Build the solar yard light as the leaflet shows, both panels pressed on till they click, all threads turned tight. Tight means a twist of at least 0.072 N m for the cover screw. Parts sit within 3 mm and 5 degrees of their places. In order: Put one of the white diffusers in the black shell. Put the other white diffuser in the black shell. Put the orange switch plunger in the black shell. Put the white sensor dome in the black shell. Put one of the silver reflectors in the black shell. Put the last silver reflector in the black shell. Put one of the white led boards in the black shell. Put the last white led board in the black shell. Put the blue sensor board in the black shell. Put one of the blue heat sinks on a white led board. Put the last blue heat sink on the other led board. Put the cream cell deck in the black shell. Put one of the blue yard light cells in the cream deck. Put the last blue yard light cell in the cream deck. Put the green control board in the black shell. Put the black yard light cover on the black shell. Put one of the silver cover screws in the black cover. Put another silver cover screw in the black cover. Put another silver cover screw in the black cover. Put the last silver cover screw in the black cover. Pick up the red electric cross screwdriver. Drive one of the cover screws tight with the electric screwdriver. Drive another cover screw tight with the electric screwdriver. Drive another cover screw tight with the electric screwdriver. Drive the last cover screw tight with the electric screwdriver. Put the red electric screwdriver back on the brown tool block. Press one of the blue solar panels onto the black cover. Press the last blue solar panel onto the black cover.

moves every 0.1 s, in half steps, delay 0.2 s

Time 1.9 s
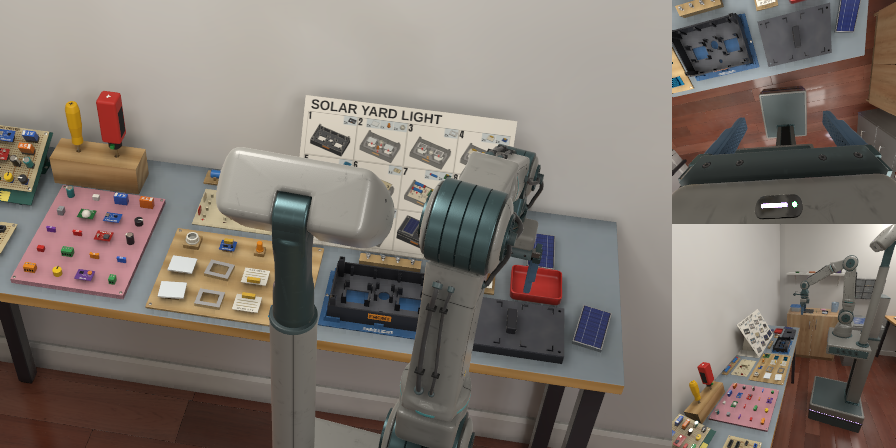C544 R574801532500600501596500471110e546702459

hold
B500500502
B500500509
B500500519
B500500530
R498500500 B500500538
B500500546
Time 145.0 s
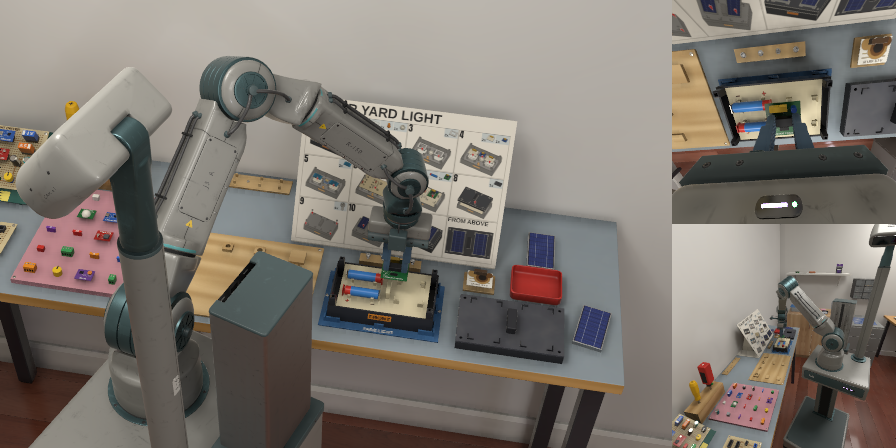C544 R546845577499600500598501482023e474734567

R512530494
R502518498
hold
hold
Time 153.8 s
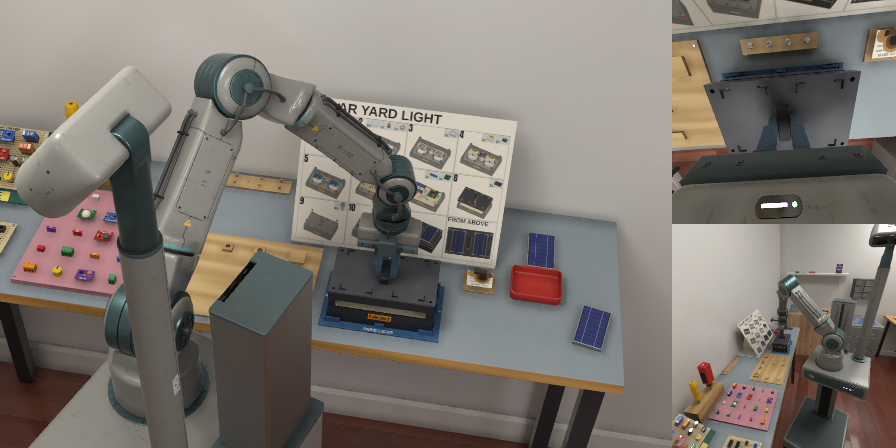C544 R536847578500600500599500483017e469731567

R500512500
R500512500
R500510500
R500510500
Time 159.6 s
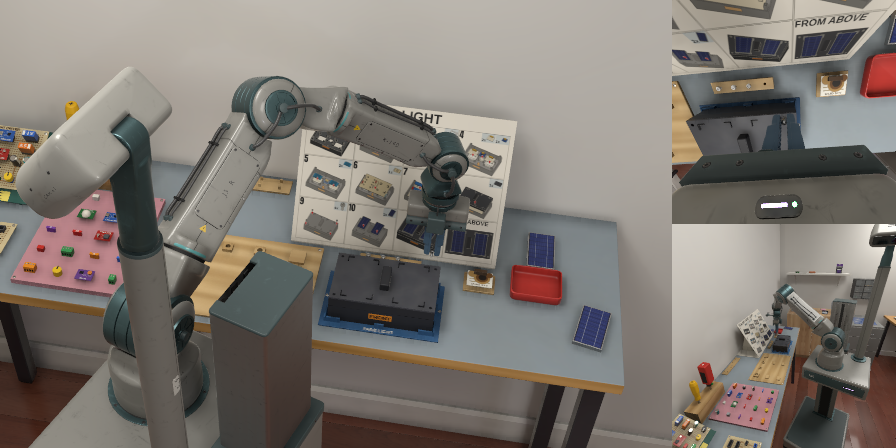C544 R561843588499600500599501483008e484744570

hold
hold
hold
R500502500
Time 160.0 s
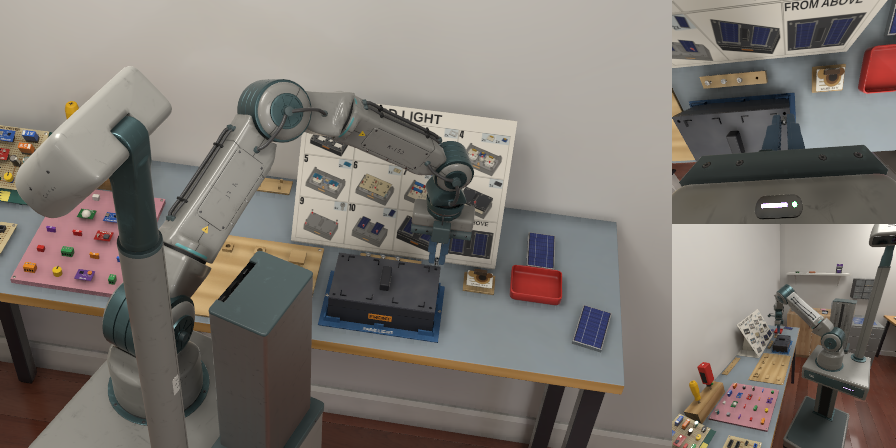C544 R561845587500600500599500483008e485745570

R502504502
R502508502
R500510500
R500510500
R500510500
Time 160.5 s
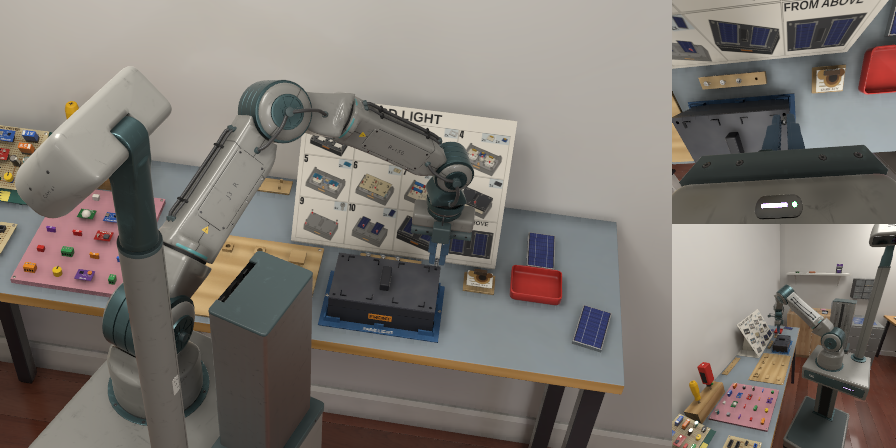C544 R561846587500600500599500483008e485746570

R500512500
R500512500
R500512500
R500510500
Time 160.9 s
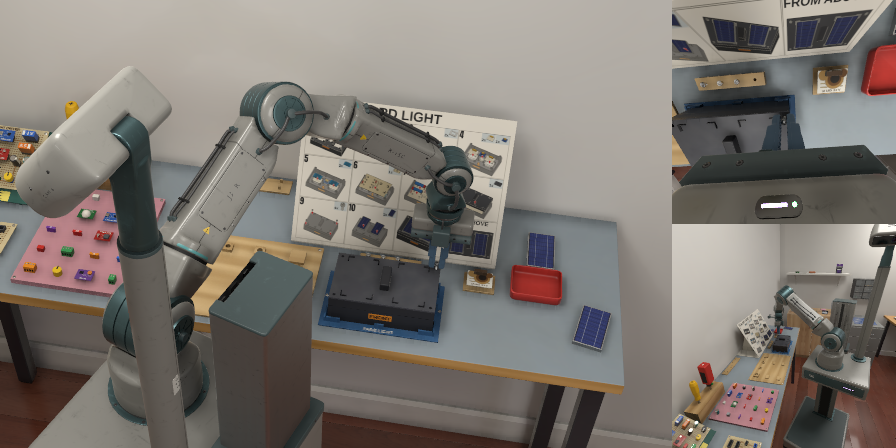C544 R561849587500600500599500483008e486747571

hold
hold
hold
R500502500500502498510
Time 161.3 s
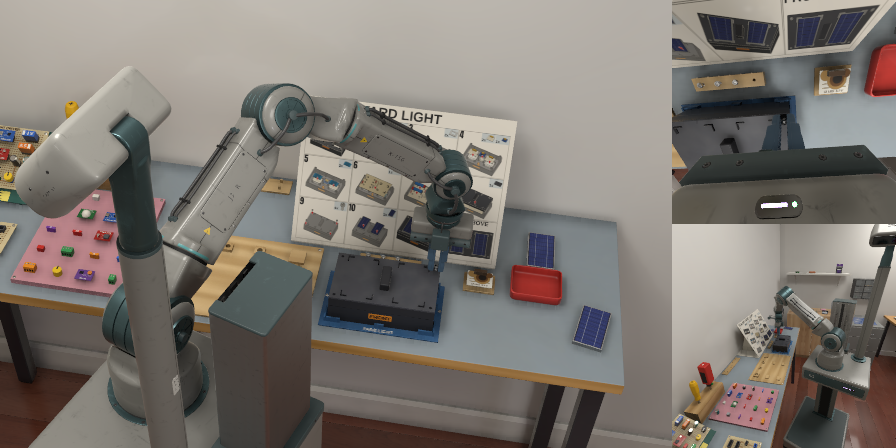C544 R561850587499600500599501483008e486748571

hold
hold
hold
R498496502
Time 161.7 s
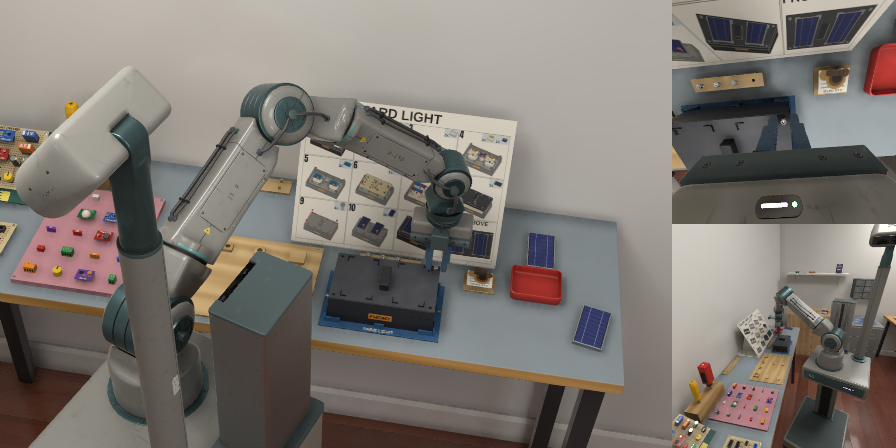C544 R561850587500600500598500482018e486748571

R494480506
R483470519500500500503
R455474542
R434490564
R427508573500498500500
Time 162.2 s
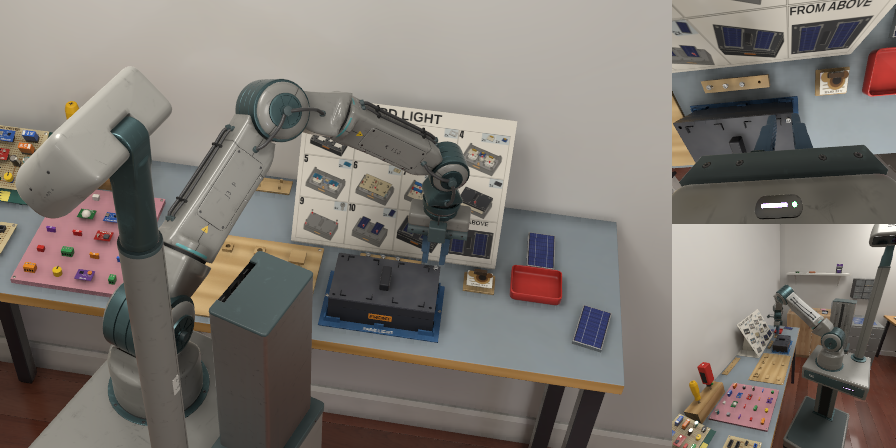C544 R557845591500600500598500482021e482745572

R440526560e459510529
R465546535e481524527
R487554514
R498546502
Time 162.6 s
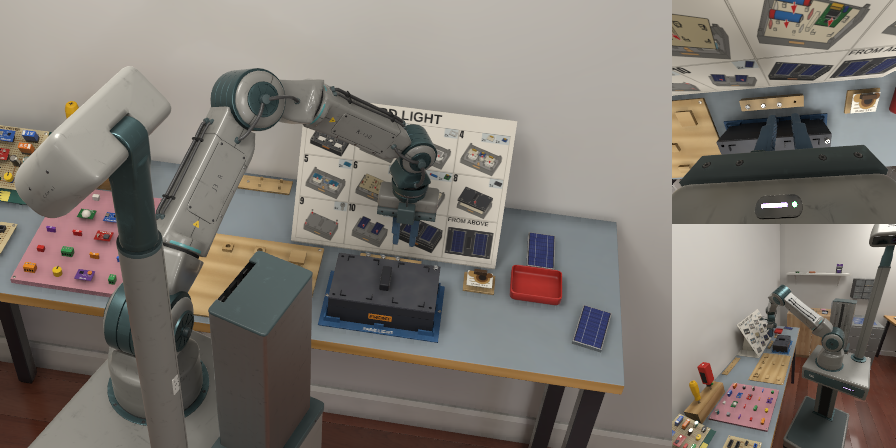C544 R545850603500600500599500483021e474746577

R498528500
hold
R500502500
hold
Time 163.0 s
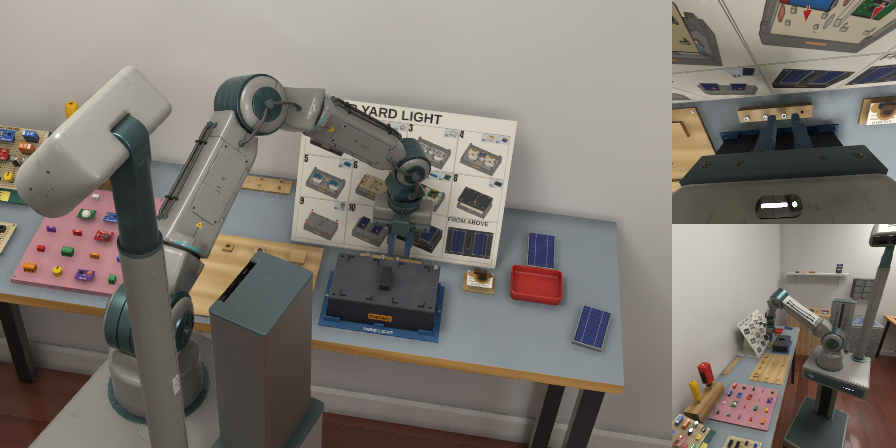C544 R544857604500600500599500483021e475750579

hold
R500508500
R500514498
R500520498
R500520500
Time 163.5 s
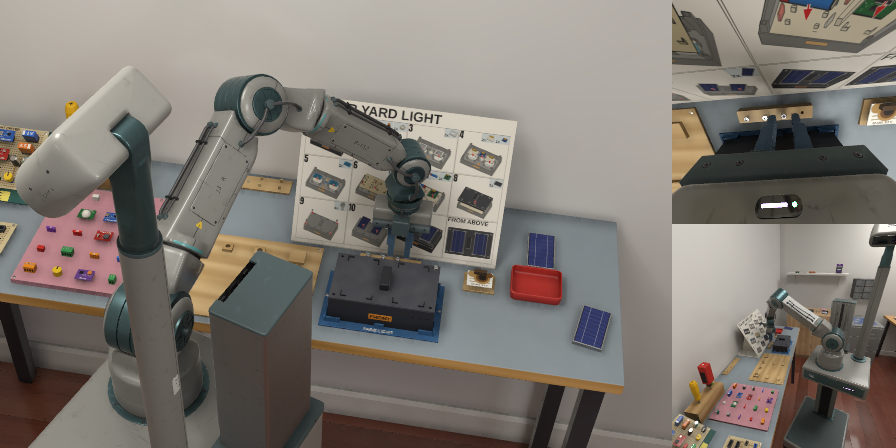C544 R544858604500600500599500483021e476750579

R500516500
R500508500
R500504500
hold
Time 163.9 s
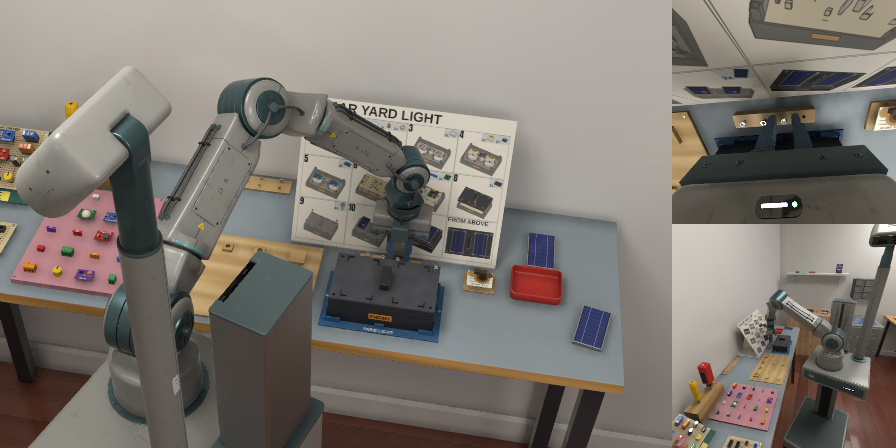C544 R545862603500600500599500483021e477752580

R500500500
R500498500500500500479
hold
hold
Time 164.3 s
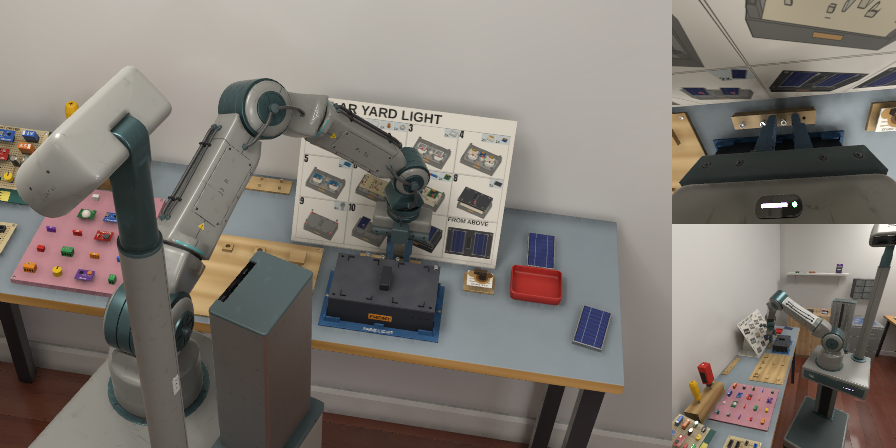C544 R545862603500600500599500483019e477752580

hold
R500498498
R500482498
R500460500
R500430498
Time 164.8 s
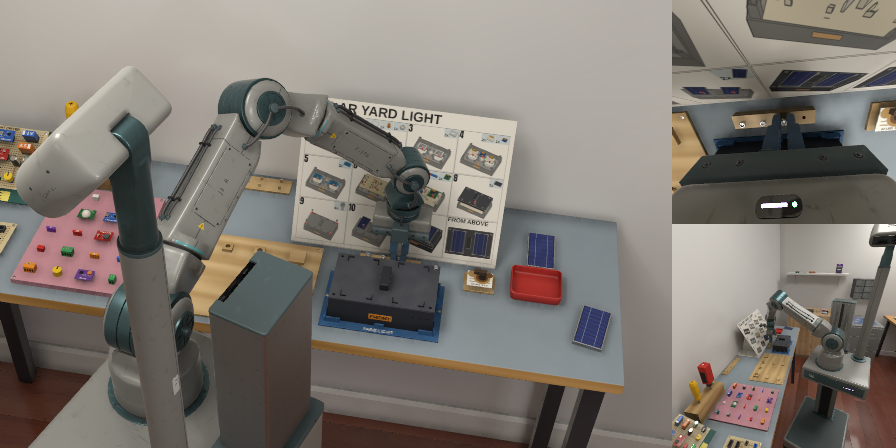C544 R545860603500600500599500483008e476751579

R502412490
R513424458
R521454421e505460466
R530480395e519470463
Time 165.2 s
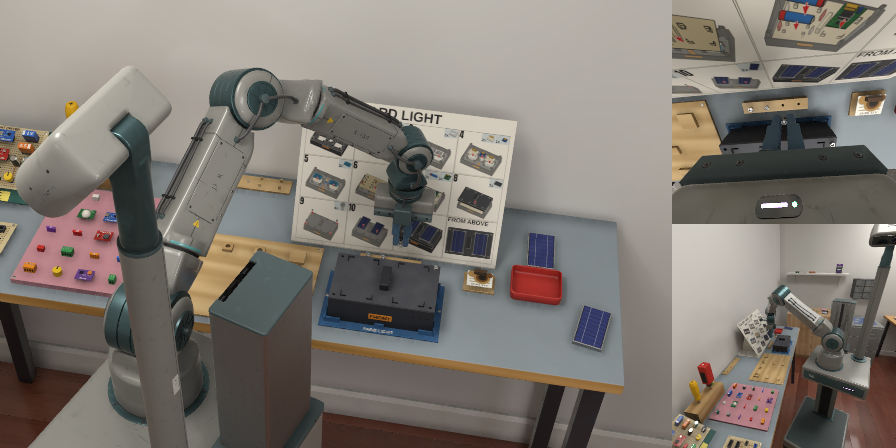C544 R545845600500600500599500483008e473742574

R532492389
R532500391
R530502397
R525500411
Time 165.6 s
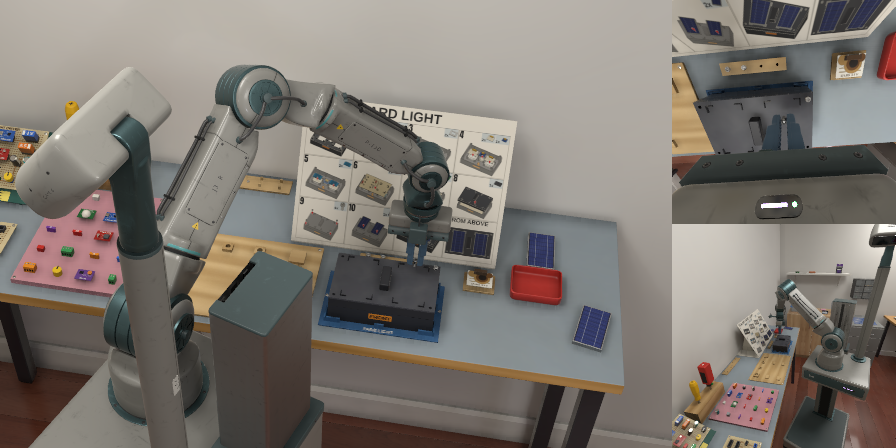C544 R552843578500600500599500483008e479736566

R520500429
R512508456
R507514478
hold
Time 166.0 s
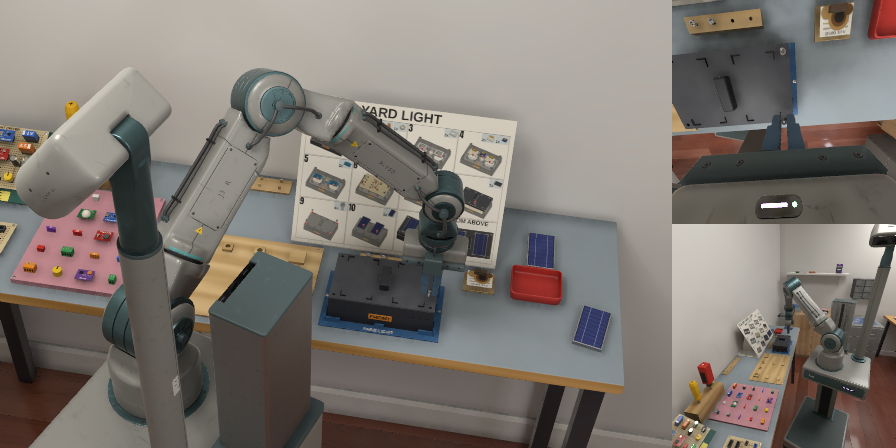C544 R557843563500600500599500483008e484734560

R500504498
hold
hold
hold
R500502500
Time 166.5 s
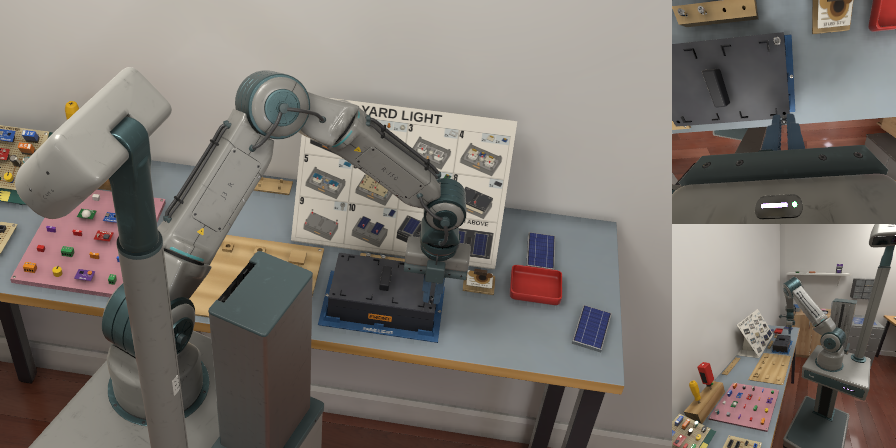C544 R557845562500600500599500483008e485735560

R502506500
R502510500
R500510500
R500512500
R500512500
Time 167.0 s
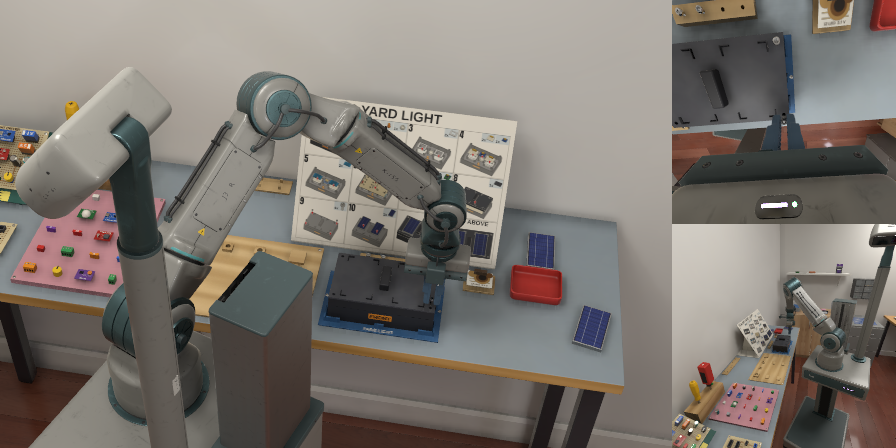C544 R557846562500600500599500483008e486736561

R500512500
R500510500
R500510500
R500508500
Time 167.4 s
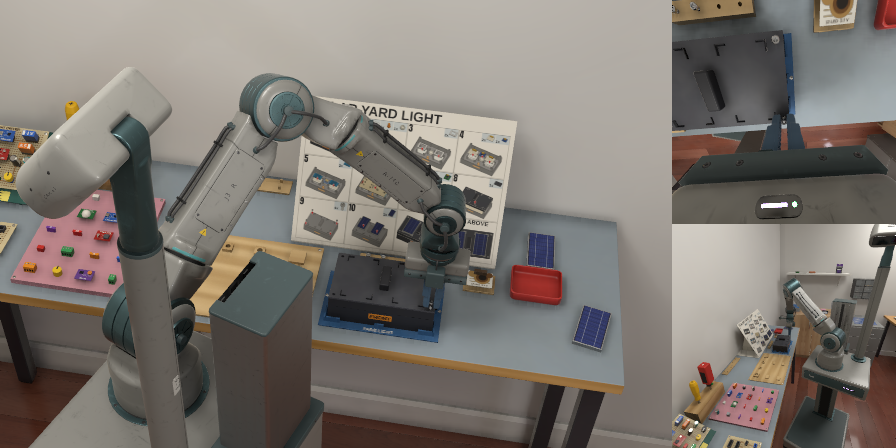C544 R557849562500600500599500483008e487737561

hold
hold
R500502500500502500510
hold
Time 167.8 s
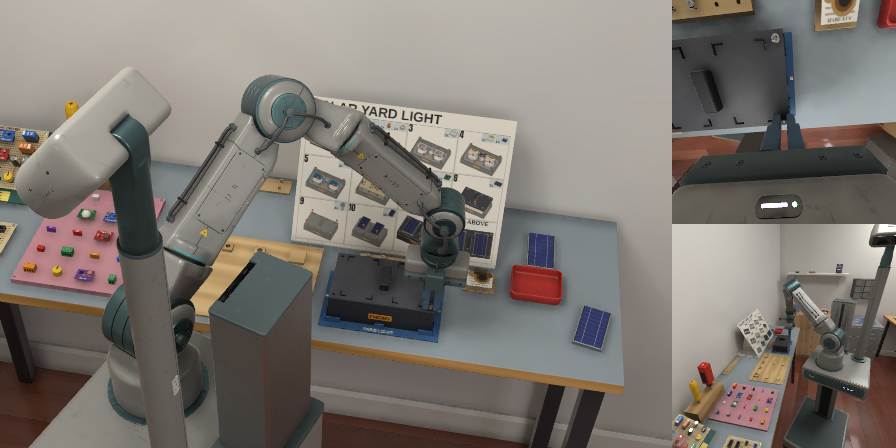C544 R557850562500600500598500483008e487737561

R498502500500500500500
hold
R498496502
R496480508
R489470524
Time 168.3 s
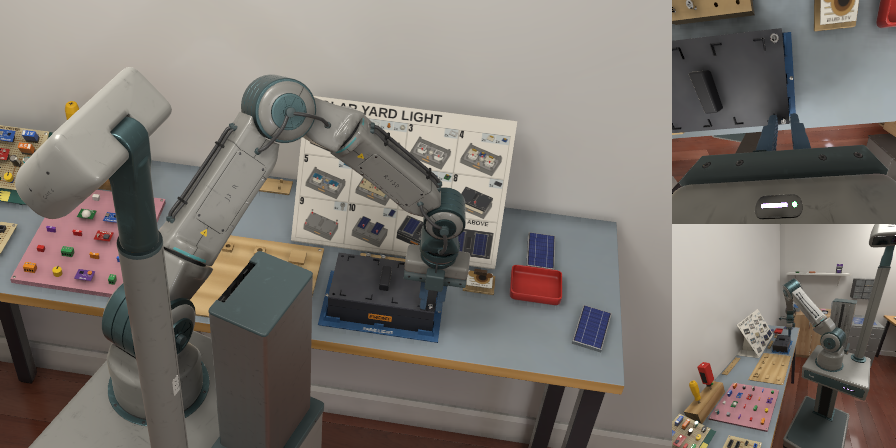C544 R557850562500600500598500482018e487737561

R474474555500500500503e463492521
R463488583500500500503e455502536
R456496600
R452500604
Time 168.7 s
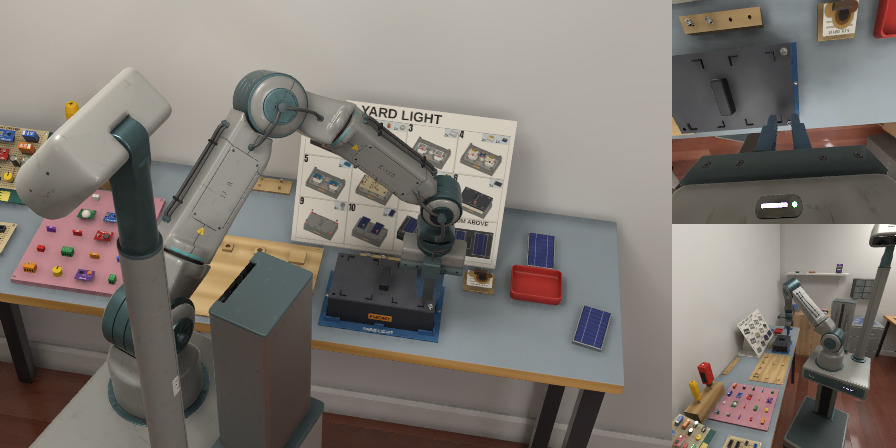C544 R553845569500600500598500482021e480736565

R452500604
R454504604
R455514598
R463528577
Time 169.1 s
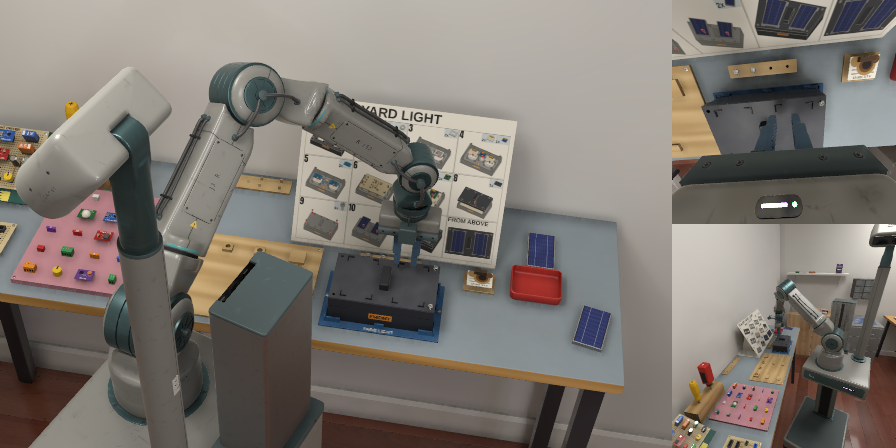C544 R542845594500600500598500482021e471738572

R480544545
R493552516
R500544502
R500526500
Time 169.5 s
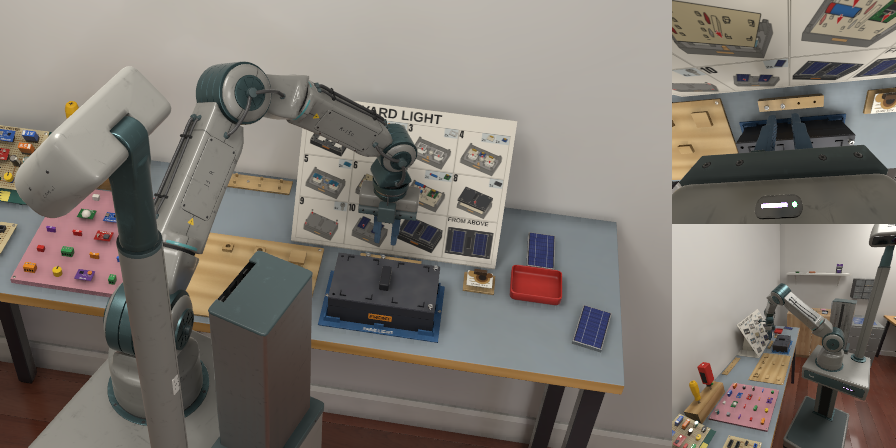C544 R537853605500600500598500482021e470745578

R500512500
hold
hold
hold
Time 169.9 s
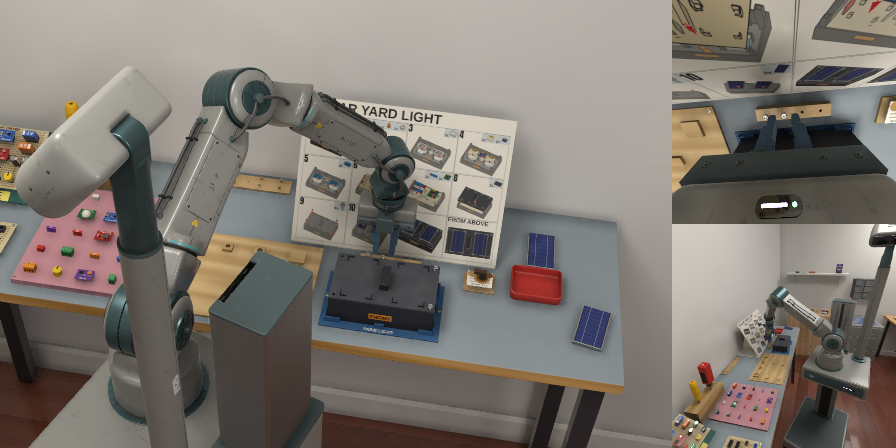C544 R537857605500600500598500482021e471746579

R500506500e496508506
R498516500
R498520500500498500500
R500520500
R500516498
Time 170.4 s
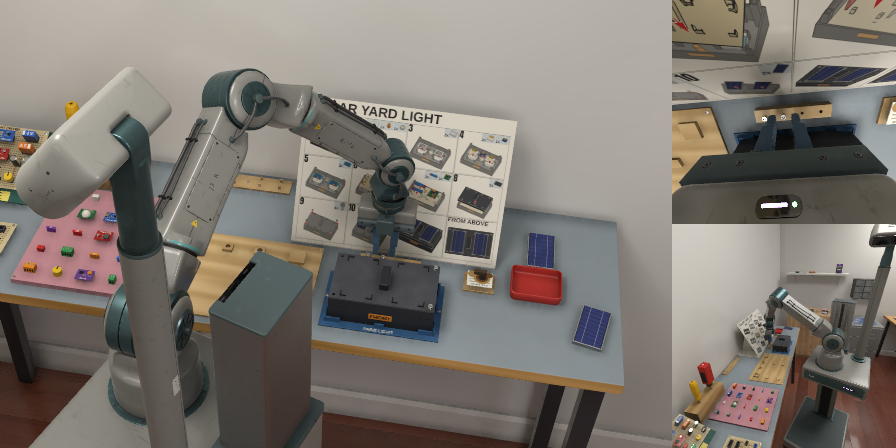C544 R537859605500600500598500482021e471748580

R500510500
R500504500
hold
R500500500500500500479
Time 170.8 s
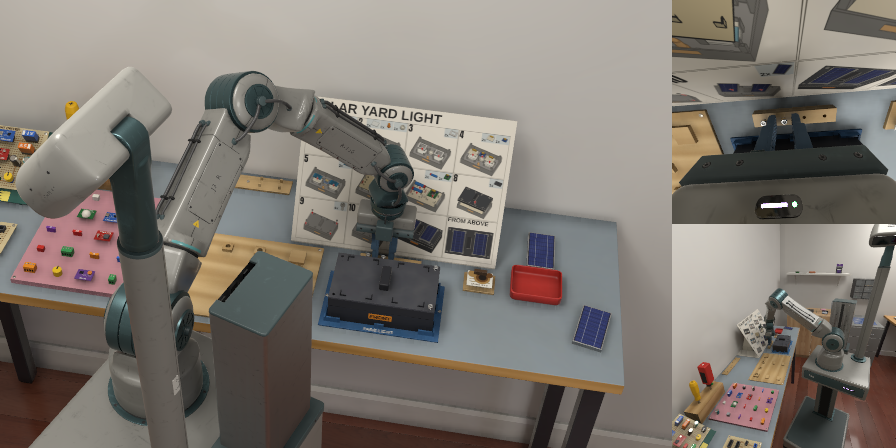C544 R537862605500600500599500483021e471749580

hold
hold
hold
R498496500
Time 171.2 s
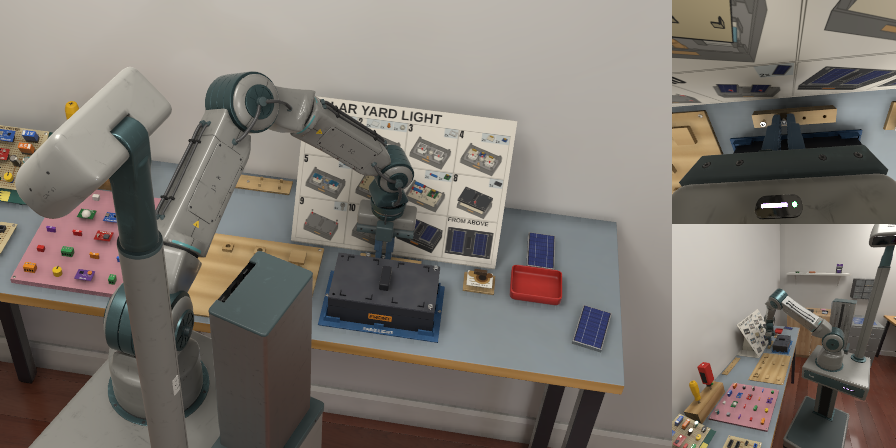C544 R537862605500600500599500483008e471750580

R498482500
R500460500
R500430498
R494412490
R473426463
